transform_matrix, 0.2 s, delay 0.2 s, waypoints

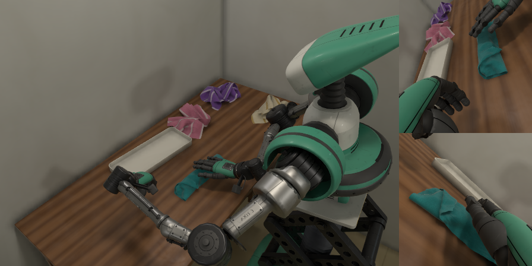R 378 112 797, 34 -1 -94, 94 2 34, 29, tips 55 104 74, 26 143 97, 4 153 102, -17 142 101, -40 123 85. L 502 348 867, 1 -1 -100, -26 97 -1, 51, tips 14 -14 124, 21 -79 125, 4 -80 126, -13 -80 122, -28 -82 109. Base. Camera -70 814 1708, 46 -63 -62, -83 -56 -4
right matrix: -0.015 0.939 0.343 0.378 1.000 0.020 -0.010 0.112 -0.016 0.343 -0.939 0.797; gripper: 0.029; thumb: 0.055 0.104 0.074; index: 0.026 0.143 0.097; middle: 0.004 0.153 0.102; ring: -0.017 0.142 0.101; little: -0.040 0.123 0.085
left matrix: -0.966 -0.257 0.015 0.502 -0.257 0.966 -0.009 0.348 -0.012 -0.013 -1.000 0.867; gripper: 0.051; thumb: 0.014 -0.014 0.124; index: 0.021 -0.079 0.125; middle: 0.004 -0.080 0.126; ring: -0.013 -0.080 0.122; little: -0.028 -0.082 0.109
base: 0.000 0.000 0.000

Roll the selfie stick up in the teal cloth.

right matrix: 0.070 0.927 0.367 0.376 0.998 -0.063 -0.031 0.126 -0.006 0.369 -0.930 0.783; thumb: 0.056 0.104 0.074; ring: -0.018 0.145 0.097; little: -0.040 0.122 0.085
left matrix: -0.969 -0.246 0.017 0.504 -0.246 0.969 -0.004 0.352 -0.015 -0.008 -1.000 0.867; thumb: 0.014 -0.013 0.124; index: 0.021 -0.080 0.125; little: -0.027 -0.082 0.109
base: 0.001 0.000 0.000
